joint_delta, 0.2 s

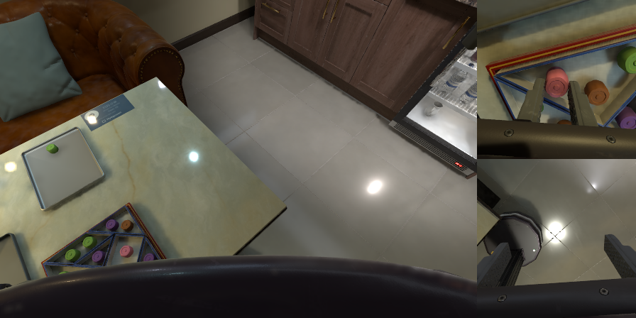R joints -15 147 10 83 -83 55 100, 457 -436 485, 1 0 -100, 0 -100 0, 110. L joints 73 127 -132 135 -39 -27 12, 104 386 53, 0 0 -100, 94 34 0, 27. Torso joints 749. Base. Camera 121 -1 695, 52 -1 -86, -2 -100 0

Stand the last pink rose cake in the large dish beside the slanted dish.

L510474468479529495498499
